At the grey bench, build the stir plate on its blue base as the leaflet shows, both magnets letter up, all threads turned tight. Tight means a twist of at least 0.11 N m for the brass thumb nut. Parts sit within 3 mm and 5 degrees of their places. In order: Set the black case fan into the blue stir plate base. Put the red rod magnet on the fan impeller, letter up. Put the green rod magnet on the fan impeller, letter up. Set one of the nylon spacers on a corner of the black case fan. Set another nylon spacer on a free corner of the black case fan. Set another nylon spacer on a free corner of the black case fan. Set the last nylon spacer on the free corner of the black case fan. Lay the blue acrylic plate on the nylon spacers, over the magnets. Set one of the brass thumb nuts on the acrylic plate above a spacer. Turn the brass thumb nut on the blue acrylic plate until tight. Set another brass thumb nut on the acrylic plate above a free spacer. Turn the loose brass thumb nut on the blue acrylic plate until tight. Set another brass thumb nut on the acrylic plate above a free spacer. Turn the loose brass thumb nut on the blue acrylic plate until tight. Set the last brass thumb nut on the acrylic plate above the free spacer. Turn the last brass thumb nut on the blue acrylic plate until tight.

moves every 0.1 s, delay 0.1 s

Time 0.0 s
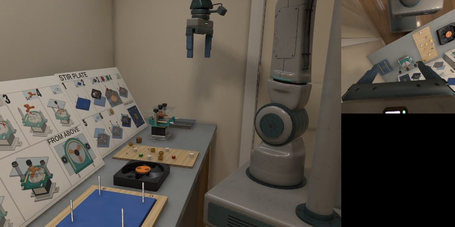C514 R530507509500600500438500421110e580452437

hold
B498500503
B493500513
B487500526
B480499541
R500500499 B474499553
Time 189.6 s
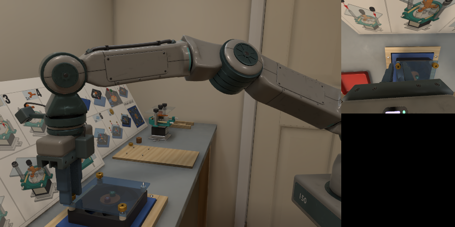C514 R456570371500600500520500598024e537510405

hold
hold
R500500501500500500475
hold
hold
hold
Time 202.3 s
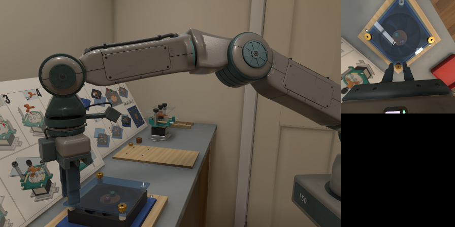C514 R456570371500600500567500426024e539506398

R501500500500441500500
R500500501500440500500
R500499500500440500500
R500499500500441500500
R500500500499441500500e496506509
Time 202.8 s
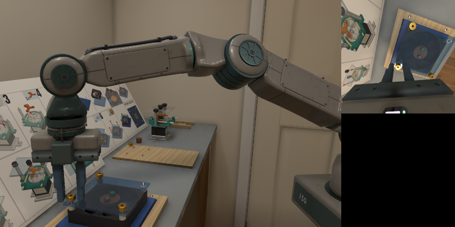C514 R456570371500600500598500521024e538507402

R500500500499441500500
R499500500500441500500
R500499499500444500500
R500500499500463500500
hold
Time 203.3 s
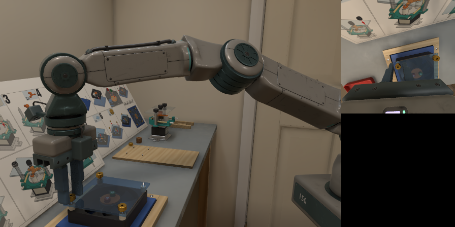C514 R456570371500600500533500595024e537510404

hold
hold
R500500501500500500475
hold
R500500500
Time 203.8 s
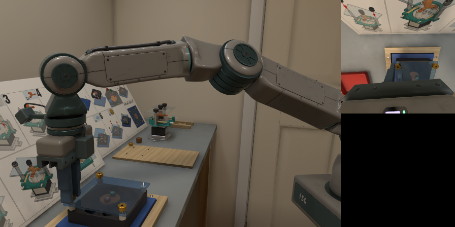C514 R456570371500600500520500598014e537510405

hold
R500500500500504500500
R500500500500523500500
R500500500500545500500
R500500500500557500500
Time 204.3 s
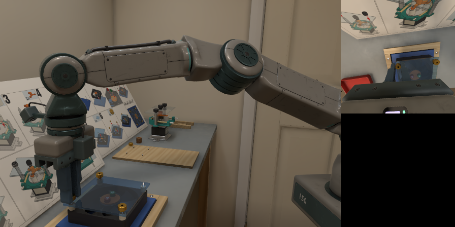C514 R456570371500600500539500592014e537510405

R500500500500559500500
R500501500500559500500
R500501500501559500500
R500501500501559500500
R500501500500560500500e500498496
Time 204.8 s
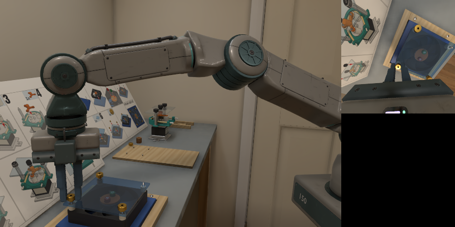C514 R456570371499600500599500513014e538507402

R500501500500560500500
R500501501500559500500
R500501501500559499500
R500501501500560499500
R500501501500560500500
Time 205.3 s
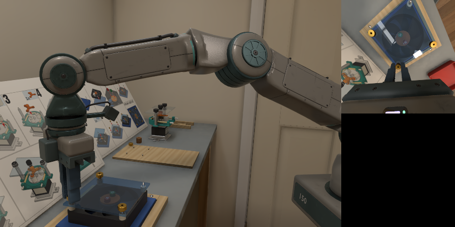C514 R456570371500600500561500420014e539506399

R500501500501559500500
R500501501501559500500
R500501501501559499500
R500501501500560500500
R500501501500560500500
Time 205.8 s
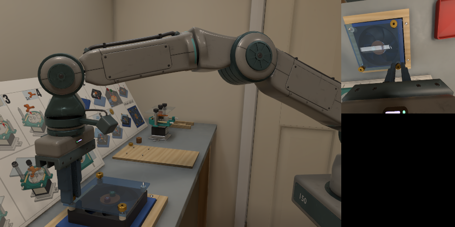C514 R456570371500600500462500408014e540505395

R500501501501559500500
R500501501501559500500e500501496
R500501501501559500500
R500501501500560500500
R500501501500560500500
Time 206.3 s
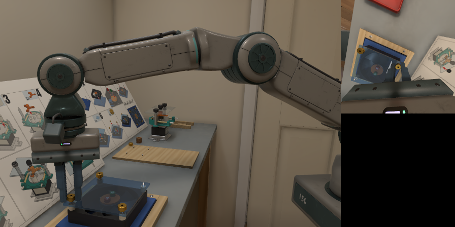C514 R456570371500600500401500487014e541505392

R500501501500559499500
R500501501500559499500
R500501501501556500500
R500501501501536500500
R500501501501515500510
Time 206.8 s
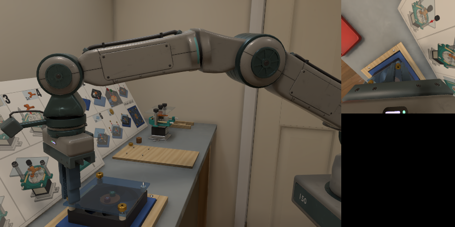C514 R456570371500600500436500577014e542505388

hold
hold
hold
R500500500500495500500
R500500500500476500500
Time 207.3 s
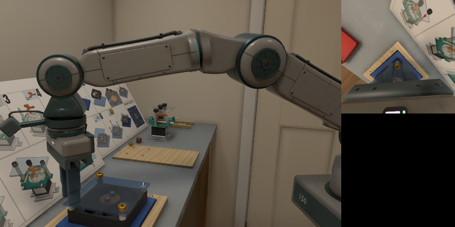C514 R456571372500600500440500580024e542505388

R500500500500455500500
R500499500499444500500
R500499500499441500500
R500499500500441500500
R501500500500441500500
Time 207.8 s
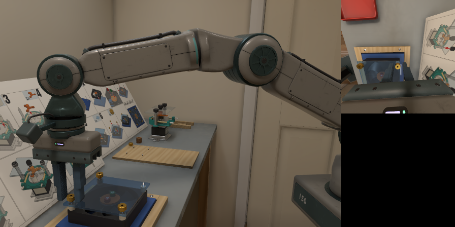C514 R456571371500600500400500510024e541505390

R501500500500441500500
R500500500500440500500
R500500500500440500500
R500500500500441500500
R500500500500441500500
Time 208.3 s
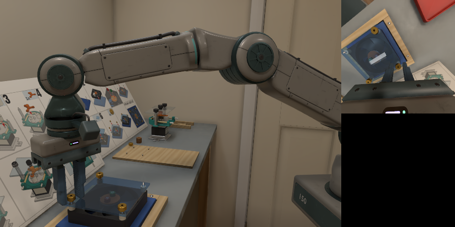C514 R456571371500600500442500419024e541505393

R500500500500441500500
R500500500500440500500
R500500501500440500500
R500500501500441500500e497503510
R500500500500441500500
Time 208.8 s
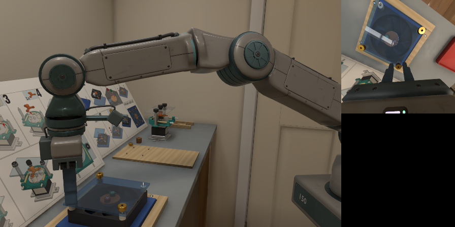C514 R456571372500600500541501409024e540506397

R500500500500441500500
R500500500500440500500
R500500500500441500500
R500499500500441500500
R501499500500441500500
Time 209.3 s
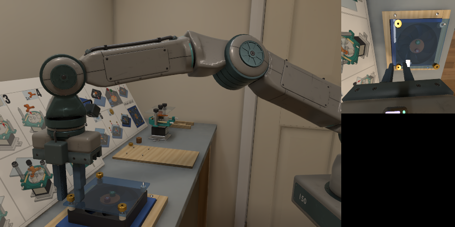C514 R456571371500600500599500489024e539507401

R500500500500440500500
R500500500500440500500
R500500500500441500500
R500500500500441500500
R500500500499445500500
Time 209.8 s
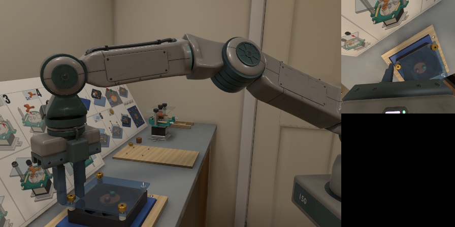C514 R456571371500600500559500581024e538509403

R500500500499464500500
R500500500500485500500
R500500500
hold
hold
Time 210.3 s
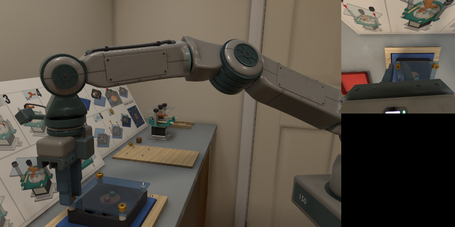C514 R456571371500600500520500598024e537510405

hold
R500500500500500500475
hold
hold
hold
R500500500500504500500
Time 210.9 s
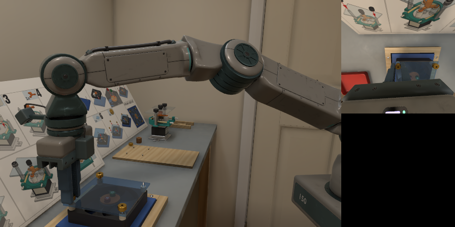C514 R456571371500600500520500598014e537510405

R500500500500523500500e500500501
R500500500500544500500
R500500500500557500500
R500500500500559500500
R500500500500559500500
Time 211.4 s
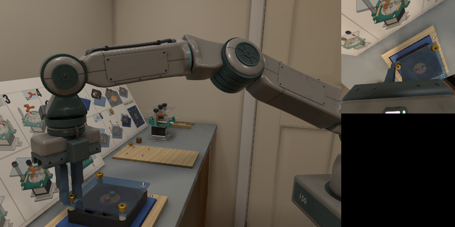C514 R456571371500600500573500568014e538509404

R500500500500560500500
R500500500500560500500
R500500500501559499500
R500500500501559499500
R500500500500560500500
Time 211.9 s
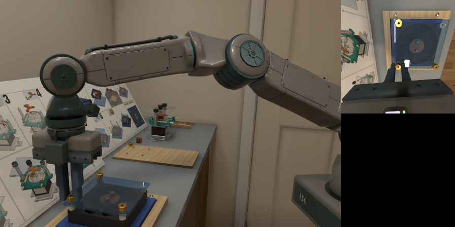C514 R456571371500600500596500471014e539507400

R500500500500560500500
R500501500500559500500e501498497
R500501500500559500500
R500501500500559500500
R500501500500560500500
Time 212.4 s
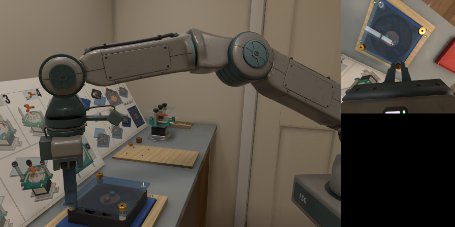C514 R456571371500600500523500403014e540506398

R500501500500560500500
R500501500501559500500
R500501500501559499500
R500501500500559499500
R500501500500560500500
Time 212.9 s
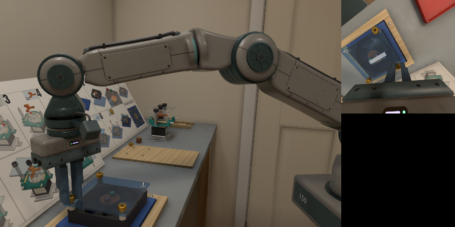C514 R456571371500600500427500431014e541505394

R500501500501560500500
R500501500501559500500
R500501501500559500500
R500501501500559500500
R500501501501560500500
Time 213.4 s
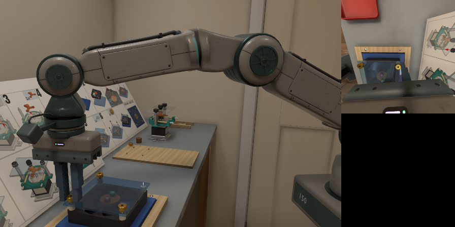C514 R456571371500600500404500528014e541505390

R500501500501556500500
R500501500500536500500
R500501500500515500510
R500501500500503500509
hold
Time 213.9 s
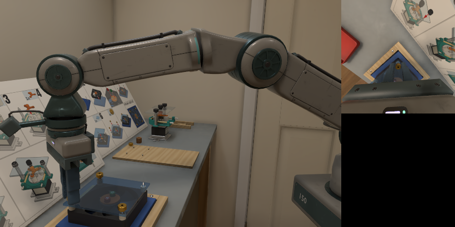C514 R456571371500600500441500580024e542505387

R500499501500499500500
R500499501500495500500
R500500500500476500500e499500507
R501500500500455500500
R500499500500444500500
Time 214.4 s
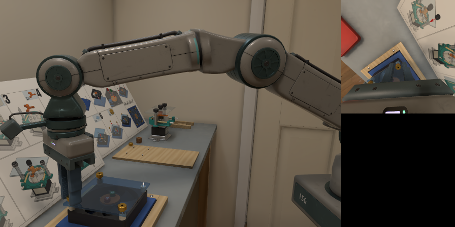C514 R456571371500600500425500566023e542505388

R500499500500441500500
R500500500500441500500
R500500501500441500500
R500500500499441500500
R500500499499440500500
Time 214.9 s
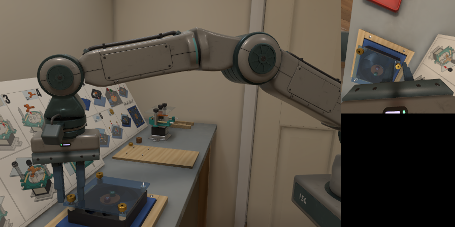C514 R456571371500600500405500469023e541505392

R500500501500440500500
R501500500500440500500
R500500500500441500500
R500500500500441500500
R500499500500441500500
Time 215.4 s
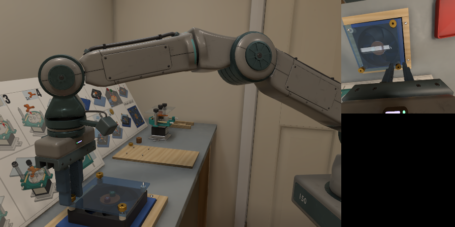C514 R456571371500600500480500402023e540505395

R500500500500441500500
R500500500500441500500
R500500500500440500500
R500500500500440500500
R500500500500441500500e497504510
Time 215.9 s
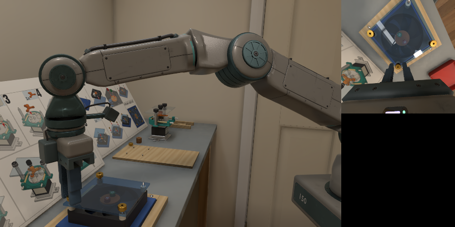C514 R456571371500600500575500433023e539506398

R500500500500441500500
R500500501500441500500
R500500500500441500500
R500500500500441500500
R500500500499440500500
